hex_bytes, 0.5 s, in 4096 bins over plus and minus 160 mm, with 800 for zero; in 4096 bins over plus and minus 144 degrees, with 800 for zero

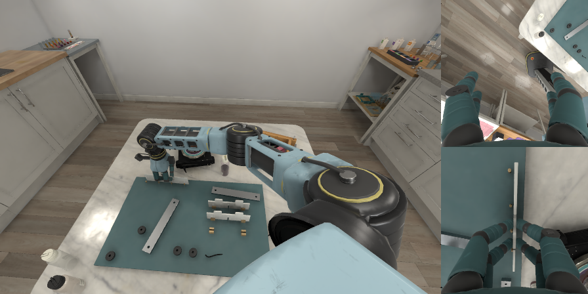R -220 602 419, 0 100 0, 7 0 100, 0, tips 19 -6 130, 19 8 131, -19 7 131, -19 -8 130. L -479 178 -110, 0 100 0, 85 0 53, 112, tips 19 66 131, 19 -66 131, -19 -66 131, -19 66 131. Base. Head -43 46. Camera 653, 0 71 70, 100 0 0

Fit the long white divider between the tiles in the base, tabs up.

6F387935D7FF80180FFFF800800800800800800800800800800800800800800800800800800000800800800800800800800800800800800800800800800800800
